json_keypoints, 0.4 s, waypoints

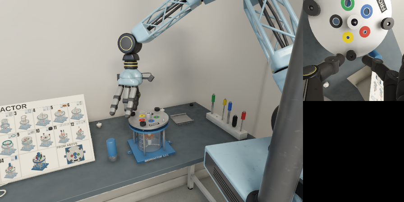R 495 434 202, -12 6 -99, -88 45 14, 37, tips 0 -31 176, 30 114 166, 0 29 178, -30 125 157. Base. Camera -278 473 535, 92 -15 -37, -18 -98 -4
{"arm": {"points": [509.8, 426.9, 321.0, 520.2, 421.6, 198.2, 469.7, 447.3, 206.1], "thumb": [0.0, -31.4, 176.0], "index": [30.3, 113.7, 166.1], "middle": [0.0, 29.1, 178.5], "ring": [-30.3, 124.8, 156.9]}, "base": [0.0, 0.0, 0.000]}

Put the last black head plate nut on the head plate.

{"arm": {"points": [556.7, 371.7, 357.3, 566.8, 366.6, 234.5, 517.0, 392.0, 242.3], "thumb": [0.0, -31.5, 176.2], "index": [30.3, 119.3, 161.2], "ring": [-30.3, 124.5, 157.9]}, "base": [0.1, 0.0, 0.000]}
